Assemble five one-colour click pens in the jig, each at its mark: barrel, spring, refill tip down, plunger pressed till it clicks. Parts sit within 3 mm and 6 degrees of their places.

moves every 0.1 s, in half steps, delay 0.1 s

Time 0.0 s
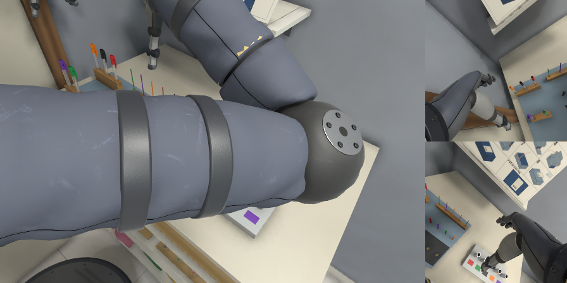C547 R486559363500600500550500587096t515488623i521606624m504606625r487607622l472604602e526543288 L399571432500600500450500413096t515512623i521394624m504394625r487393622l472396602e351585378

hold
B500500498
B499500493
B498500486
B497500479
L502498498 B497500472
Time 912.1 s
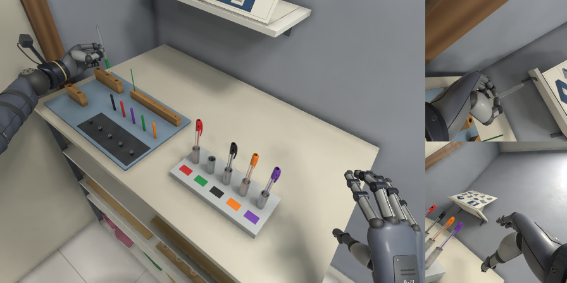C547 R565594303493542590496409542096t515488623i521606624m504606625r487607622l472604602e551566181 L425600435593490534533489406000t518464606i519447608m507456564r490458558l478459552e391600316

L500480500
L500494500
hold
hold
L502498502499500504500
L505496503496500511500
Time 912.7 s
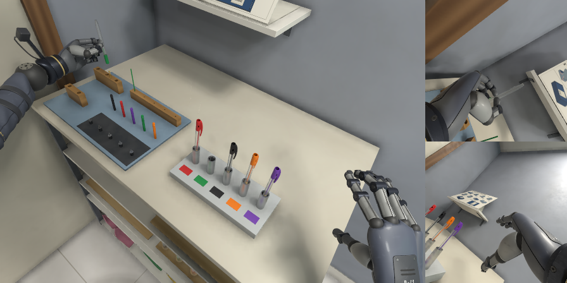C547 R565594303493542590496409542096t515488623i521606624m504606625r487607622l472604602e551566181 L425596435594490534533489406000t518464606i519447608m507456564r490458558l478459552e390600316

L508492503493498519500t500495498i501503499
L515488504490498526500
L519484503489498532500
L523484505489498534500
R500500500 L525486502487496536500
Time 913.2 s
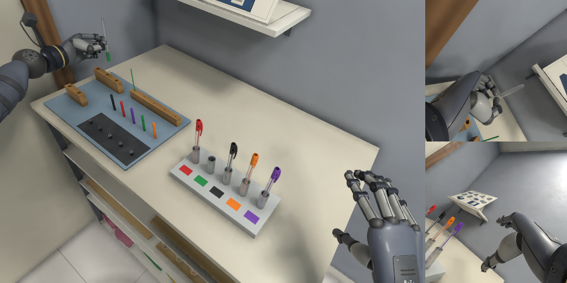C547 R565593303493542590496409542096t515488623i521606624m504606625r487607622l472604602e551566181 L429595436593511535536489407000t517464606i519446609m507456564r490458558l478459552e381597318

L525486502487496536500
L522486501485496537500
L520488499485498537500
L520490497485498537500
L518492497485500537500
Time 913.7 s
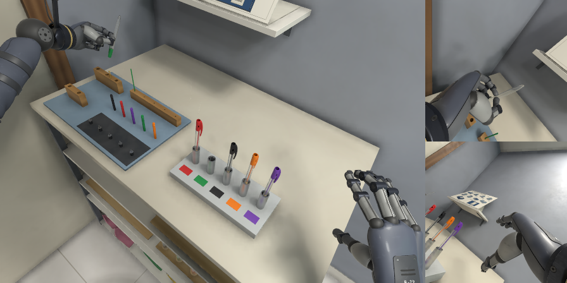C547 R565594303493542590496409542096t515488623i521606624m504606625r487607622l472604602e551566181 L435593436583544534542491410000t517464606i519446609m507456564r490458558l478459552e386596323

L519492495485500537500
L521492493485500537500
L523492491485500537500
L523494491485502537500
L523494489485500537500
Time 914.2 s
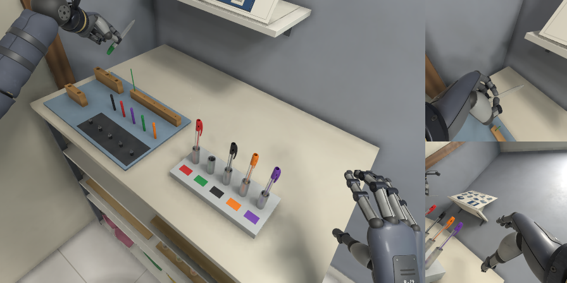C547 R565594303493542590496409542096t515488623i521606624m504606625r487607622l472604602e551566181 L439592434563573527545494411000t517464606i519446609m507456564r490458558l478459552e390590332

L525494488485500537500
L527492488485500537500
L526492486485500537500
L528492484485500535500
L530492481487502534500
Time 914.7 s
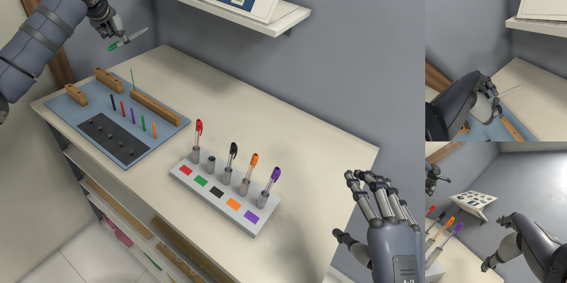C547 R565594303493542590496409542096t515488623i521606624m504606625r487607622l472604602e551566181 L444591431534593516547498412000t517464606i519446609m507456564r490458558l478459552e398582342

L527492480492510531500
L525492480498518527500
L523492478501526522500
L523490476503530518500
L524488470505530518500
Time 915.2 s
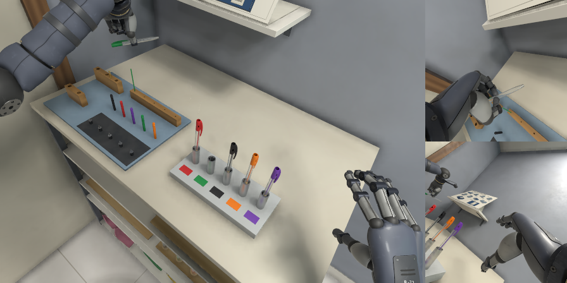C547 R565594303493542590496409542096t515488623i521606624m504606625r487607622l472604602e551566181 L451589425509599509536505407000t517464606i519446609m507456564r490458558l478459552e404578346

L526486468505530518500
L528486468505530518500
L528486468505530518500
L528486468505530519500
L528486468505530519500
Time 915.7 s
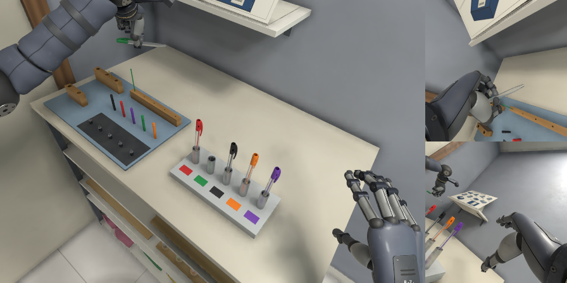C547 R565594303493542590496409542096t515488623i521606624m504606625r487607622l472604602e551566181 L457585417495599513508513401000t517464606i519446609m507456564r490458558l478459552e402578345

L528486468505528518500
L527486466505528518500
L527486466505530518500t502496498i500504497
L528488468505530518500
L526488468505530518500
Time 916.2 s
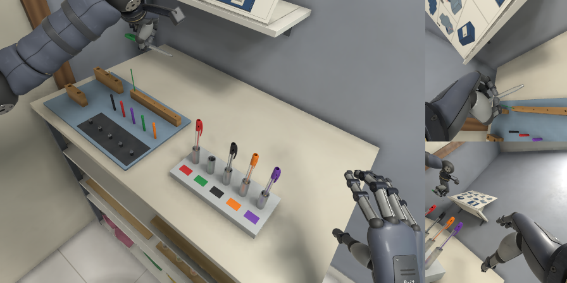C547 R565594303493542590496409542096t515488623i521606624m504606625r487607622l472604602e551566181 L464582408482596521478517404000t517464606i519446609m507456564r490458558l478459552e402577346

L525488466505528518500
L525486466505528518500
L526486468505530518500
L526488468505530518500e501486510
L526490468505528518500
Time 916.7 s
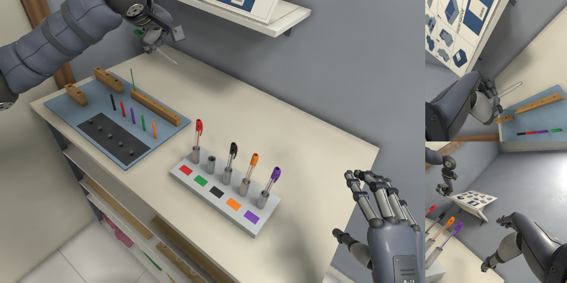C547 R565594303493542590496409542096t515488623i521606624m504606625r487607622l472604602e551566181 L470578400473591532450515415000t518464606i519446608m507456564r490458558l478459552e403576347

L524490468505528518500
L524490468505528518500
L524492468505528518500
L524494468505528518500
L524494470505528518500
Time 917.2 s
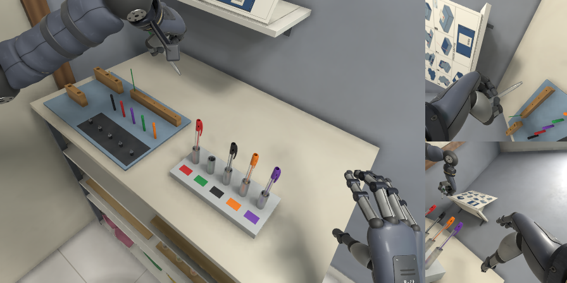C547 R565594303493542590496409542096t515488623i521606624m504606625r487607622l472604602e551566181 L478575391468583545426508433000t518464606i519446608m507456564r490458558l478459552e404573349

L522494470505528518500
L522494469508528511500
L521496467513526504500
L520498469516524502500
L520498469518522501500
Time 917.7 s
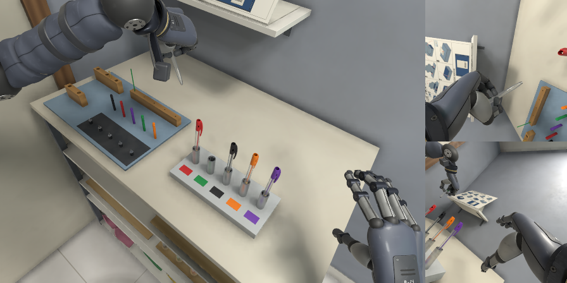C547 R565594303493542590496409542096t515488623i521606624m504606625r487607622l472604602e551566181 L483573384471576558412503452000t518464606i519446608m507456564r490458558l478459552e405572350

L520498469518522499500
L520500469518524499500
L518500469518524499500
L518500469518522499500
L518502471518522499500t500497499
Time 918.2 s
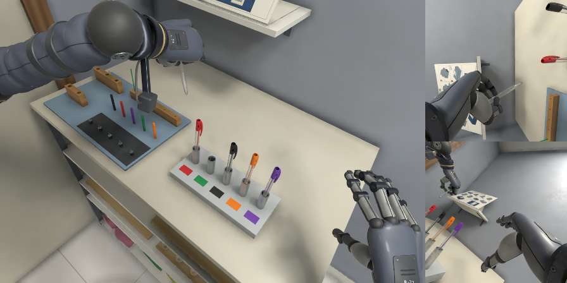C547 R565594303493542590496409542096t515488623i521606624m504606625r487607622l472604602e551566181 L489573376486565575404509473000t518464606i519446608m507456564r490458558l478459552e401574349

L518504471518522499500
L518504473516522500500
L518502473516524500500
L516504473518524499500e482496503
L516504473518522499500
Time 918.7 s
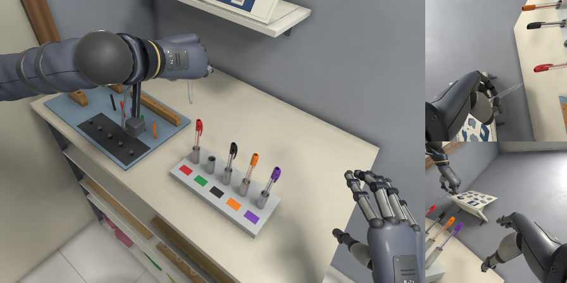C547 R565594303493542590496409542096t515488623i521606624m504606625r487607622l472604602e551566181 L495573369503552585401512496000t518464606i519446608m507456564r490458558l478459552e397575348

L516504473516522500500
L516504473516522500500
L517504475518522499500
L517504475518522499500
L517504475516522500500
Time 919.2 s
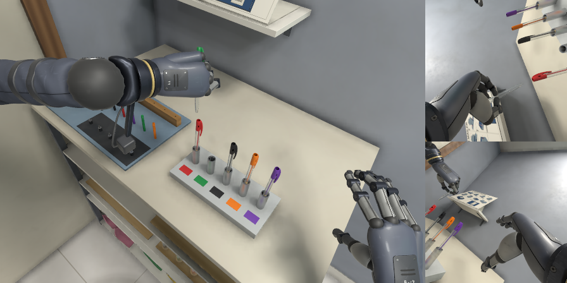C547 R565594303493542590496409542096t515488623i521606624m504606625r487607622l472604602e551566181 L500573362521537590402511518000t518464606i519446608m507456564r490458558l478459552e393575348

L517504475516522500500
L517502475516522500500
L515504478514520500500
L508502487510512501500
hold
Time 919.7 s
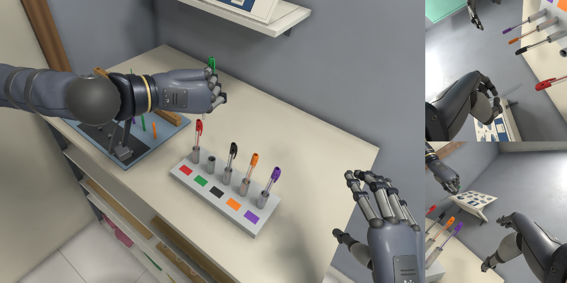C547 R565594303493542590496409542096t515488623i521606624m504606625r487607622l472604602e551566181 L505574355539523589408507538000t518464606i519446608m507456564r490458558l478459552e390574348

hold
hold
L505502493506510499500
L510504484514518500500
L510508484516520500500
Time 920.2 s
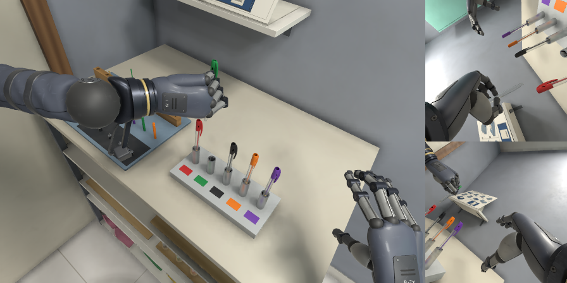C547 R565594303493542590496409542096t515488623i521606624m504606625r487607622l472604602e551566181 L506574353545519587411505545000t518464606i519446608m507456564r490458558l478459552e389574349

L510514486516520500500t499496498
L512542484510514497500
L515568480501508492500e494546462
L512584484496504488500e492558447
L505586493494502489500
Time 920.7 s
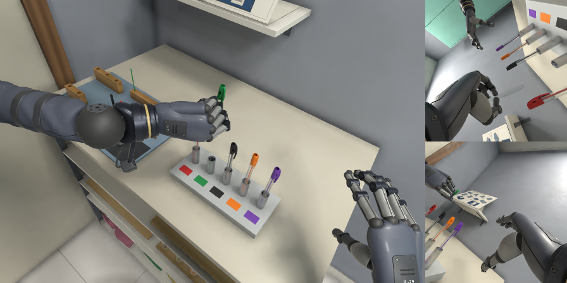C547 R565594303493542590496409542096t515488623i521606624m504606625r487607622l472604602e551566181 L510587349556510582417506556000t517464606i519446608m507456564r490458558l478459552e386581342

L500572498495500493500
L500548498497500496500
L500522498
L500506500
hold
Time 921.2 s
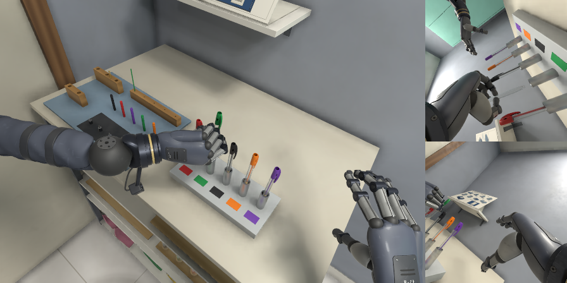C547 R565594303493542590496409542096t515488623i521606624m504606625r487607622l472604602e551566181 L511598348557510582418510556000t517464606i519446608m507456564r490458558l478459552e384589333

hold
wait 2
L500504500501500494500
L500510500501500490500
L500522498501500490500
L500530500501500490500
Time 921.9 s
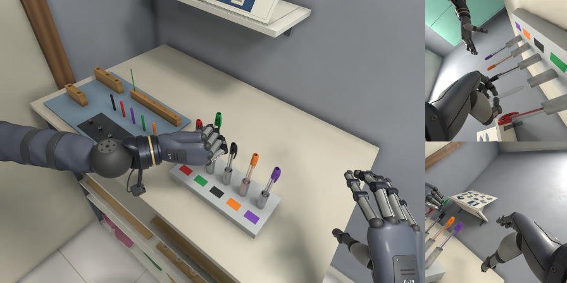C547 R565594303493542590496409542096t515488623i521606624m504606625r487607622l472604602e551566181 L511599348557507582418513556000t517464606i519446608m507456564r490458558l478459552e384591330

L500540500501500494500
L500542500
L500534498
L500526500
L500518500502500502500
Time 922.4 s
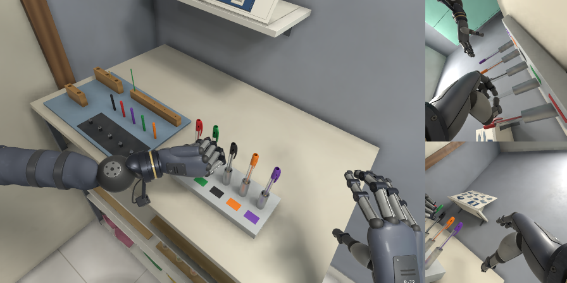C547 R565594303493542590496409542096t515488623i521606624m504606625r487607622l472604602e551566181 L511608348557504582419516556000t517464606i519446608m507456564r490458558l478459552e384597320

L502514498t501497499i500503499
L502508498t500499500i500501500
Lt500501500i500499500
Lt500502500i500498500
Lt500503500i500497499
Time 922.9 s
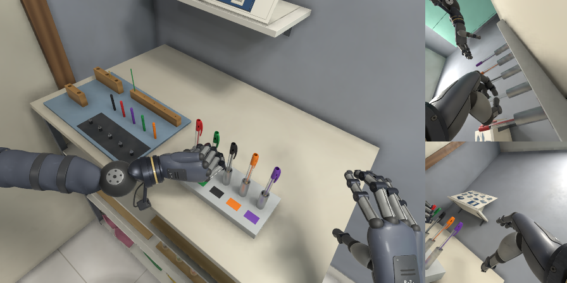C547 R565594303493542590496409542096t515488623i521606624m504606625r487607622l472604602e551566181 L511611348557504582419515556000t516465607i519445609m507456564r490458558l478459552e385597320

Lt500504500i499496499
Lt501504500i499493499m500501504r500501504l500501502
Lt501501500i499495500m500500506l500502505
Lt501500500m500500506
Lm500500506r500500502l500500503
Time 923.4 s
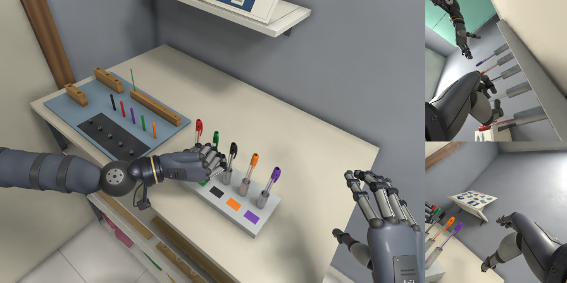C547 R565594303493542590496409542096t515488623i521606624m504606625r487607622l472604602e551566181 L511611348557504582419515556007t517469607i518438608m507456569r490459561l478460556e385597320

Lr500500502l501500502
Lr500500502
Lr500500502
Lr500500502l500500501
hold
L498500498r500500501
L493500491r500501501
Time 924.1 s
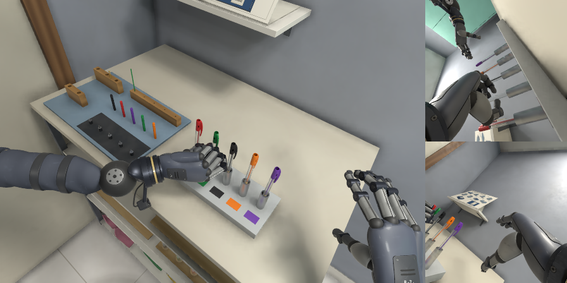C547 R565594303493542590496409542096t515488623i521606624m504606625r487607622l472604602e551566181 L511611348557504582419515556007t517469606i518437608m507457574r490459565l478460559e385597320

L485498480
L477494465
L469484456
L479450469e475496494
L492420489e487486524
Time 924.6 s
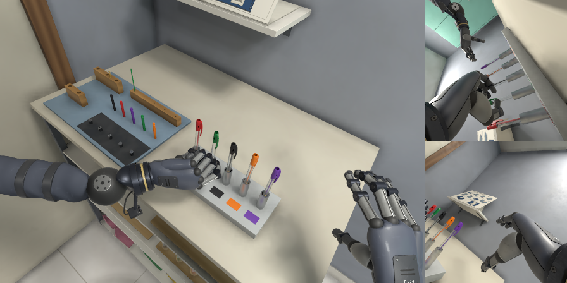C547 R565594303493542590496409542096t515488623i521606624m504606625r487607622l472604602e551566181 L506610341557504582419515556007t517469606i518437608m507457574r490460566l478460559e380598316

L500416500e498478545
L500428500
L500446500
L500464500
hold
